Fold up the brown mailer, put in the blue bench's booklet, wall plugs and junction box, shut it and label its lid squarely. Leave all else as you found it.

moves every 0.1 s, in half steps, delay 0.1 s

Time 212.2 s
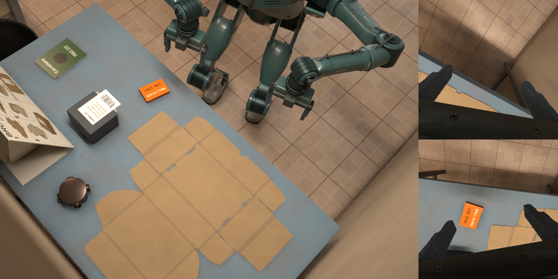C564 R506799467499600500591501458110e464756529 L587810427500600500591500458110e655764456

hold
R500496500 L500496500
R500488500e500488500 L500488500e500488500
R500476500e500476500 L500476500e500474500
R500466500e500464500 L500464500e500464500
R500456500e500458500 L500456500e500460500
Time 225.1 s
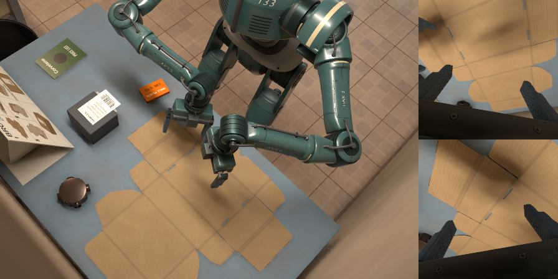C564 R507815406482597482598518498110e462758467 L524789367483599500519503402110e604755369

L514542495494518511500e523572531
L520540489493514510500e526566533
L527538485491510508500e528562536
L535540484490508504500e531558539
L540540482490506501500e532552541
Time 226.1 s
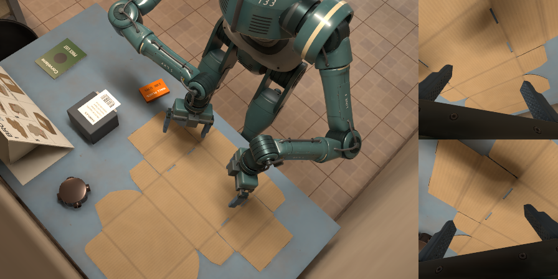C564 R507815406482597482598518498110e462758467 L541808360475596490501490401110e619785388

L549524485492498494500e526518531
L543518487495500494500e523514528
L539516491495500494500e519512523
L531512493e515508519
L523508495497498497500e511506512
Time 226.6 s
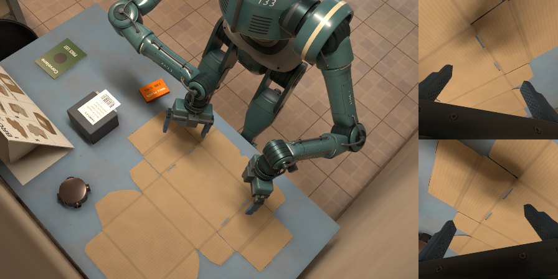C564 R507815406482597482598518498110e462758467 L554814357480597483501483401110e627790396

L513504496497500497500e505502506
hold
hold
hold
R467508471503518492480 L476520506506522497494
R434514441505536485500 L453540514510544496500
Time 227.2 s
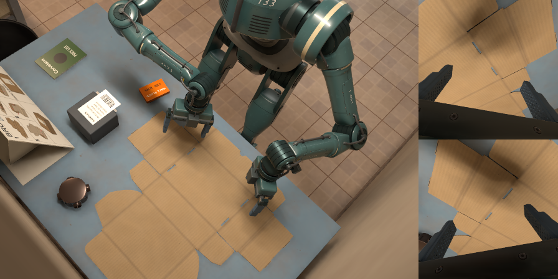C564 R507815406482597482598518498110e462758467 L557815356481597482501482402110e628791398

R418518426506544480500 L443550515511552498500
R422518428505544479500 L443548515511554498500
R426528435505544479500 L446546515511554498500
R431546444505542482500 L446548515513554496500
R453576470505542482500 L446548515513554496500
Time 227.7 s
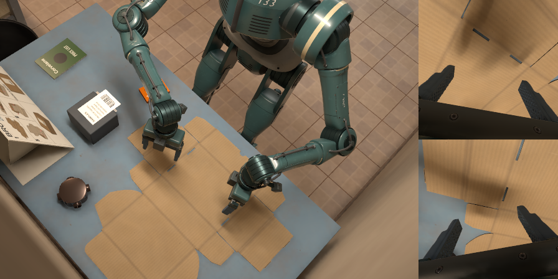C564 R488820388494599492593502462090e466761464 L543827360481598501456492410104e618791393

R476594495503540483500 L451546515511550498500
R491582505502526490500e524528497 L470540509506530500500
R499554501 L490534504501510501500
R501534499 L500536500
R503526500500500500500 L500538500500500500500
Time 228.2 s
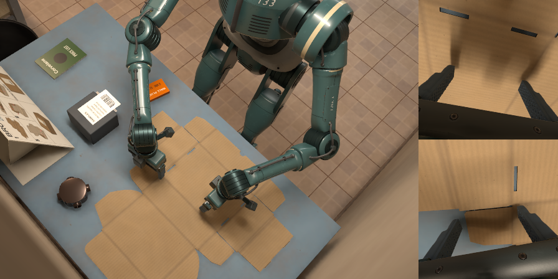C564 R481839385504600496579494439090e475767461 L533839362486598515429500430104e606792391

R499514501 L500524500
hold
R499514501500500497500
hold
R500514500
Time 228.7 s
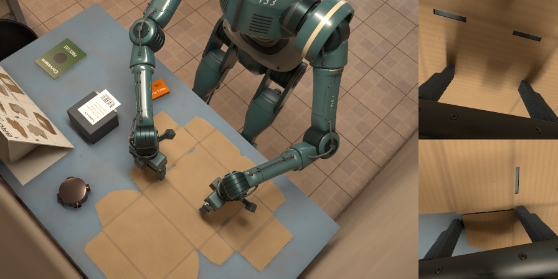C564 R482840385503600496579495439090e477768460 L534841362486598514429500430103e606792391

R506512492 L501524501
R512508486 L500528500
R513506485
R510504488
R507498490496498498500
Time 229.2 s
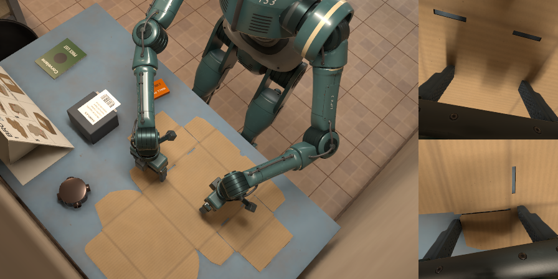C564 R482841384503600496579496439091e479767459 L534841362486598514429500430103e606792391

R507490490490498501500
R507486490481500506500 L500528503
R507488490473502512500
R507488490464506511500
R508482488459510508500
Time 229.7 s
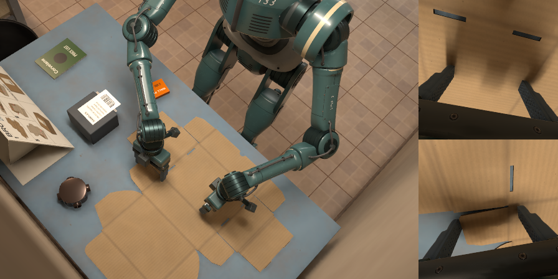C564 R482838383495598482578493438091e472769464 L534841362486598514429500429104e606792391

R508474485455518501500
R509466481452524493500
R513456479455520479500e466514551
R521448478461510470500
R532450473475502476500
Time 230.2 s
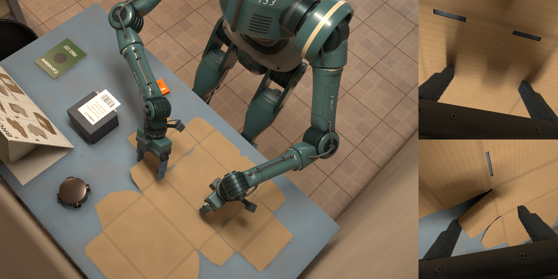C564 R483829381493585447566464434091e460773478 L533841362486598514429500429104e606792391

R532458470489500488460
R538474459499500499460
R543492452506500503460
R546508449511498503461
R543520452513496502500
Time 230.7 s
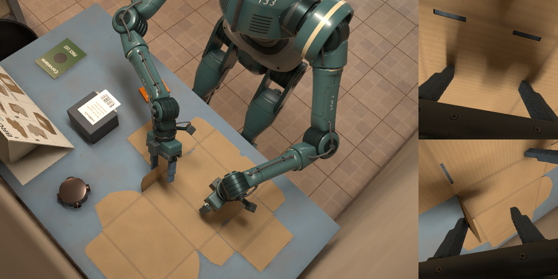C564 R493821371498582443563457436065e463772474 L533841362486598514429500429104e606792391

R534534460513496499500e554492450
R527548470513496499500e554496458
R516556479513496499500e548502469
R507556490511496498500
R500542497507498499500
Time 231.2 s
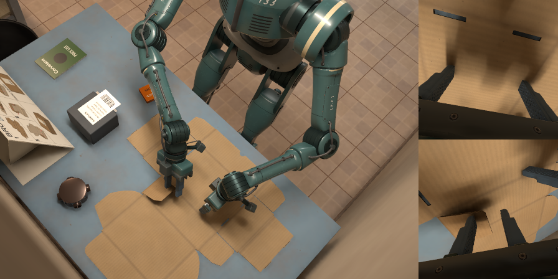C564 R501832364500588453566464433040e478771461 L533841362486598514429500429104e606792391

R497524500
R497512500503500500500
R498502504503500500540
R514470530511496500540
R530440562518492499540
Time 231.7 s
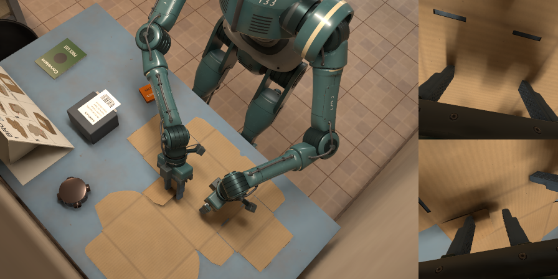C564 R501835365501590456566467433049e481772460 L533841362486598514429500429104e606792391

R540446593521490499536
R538480620523490501500e445500540
R536502633525490501500e450506546
R538506634524488499500e459510544
R538510634524488499500e466512543
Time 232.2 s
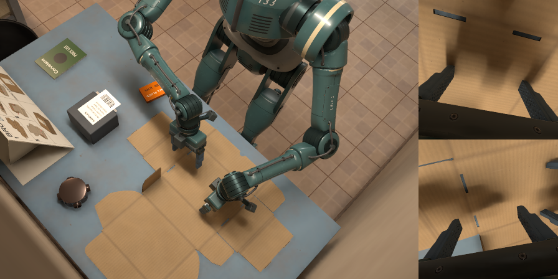C564 R512826394503597474573480434090e468771469 L533841362486598514429500429104e606792391

R536512630525490501500
R533534617525490501500
R525554594524490499500
R514556556516494499500
R504546519
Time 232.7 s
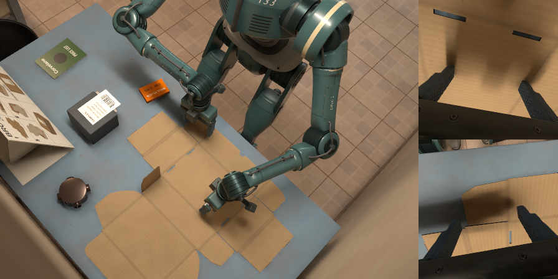C564 R520835423505600494579493439090e463776478 L533841362486598514429500429104e606792391

R500534500
R500524497
R499514499
hold
hold
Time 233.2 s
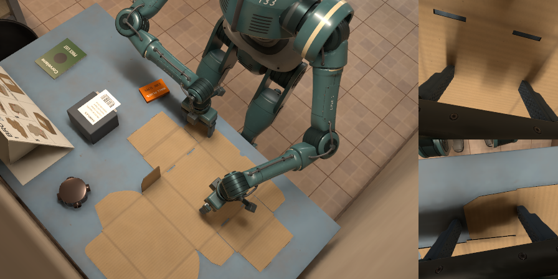C564 R520841424504600495579494439090e464779480 L533841362486598514429500429104e606792391

R506508486
R512508475500498497500
R514506474
R506504483496498498500
R503496489493498501500
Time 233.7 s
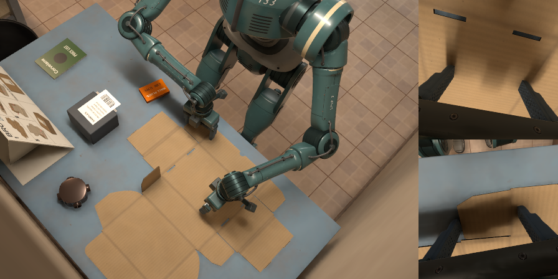C564 R522841422504600497579495439091e466779477 L533841362486598514429500429104e606792391

R503490489489498502500
R505486487480500508500e492490500
R503486486471500510500
R505484485464504511500
R503478483456510508500
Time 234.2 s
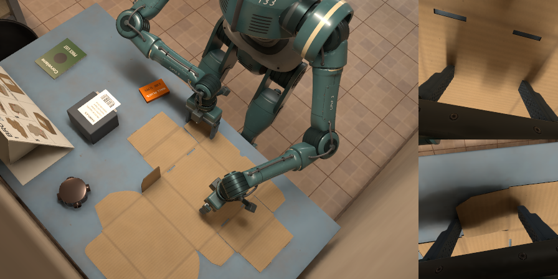C564 R522838422496598482579492439091e465778478 L533841362486598514429500429104e606792391

R505470479452518501500
R506462478451524491500
R511454476455520479500
R517450474461510473500e479506542
R525450471474502478500e491498514
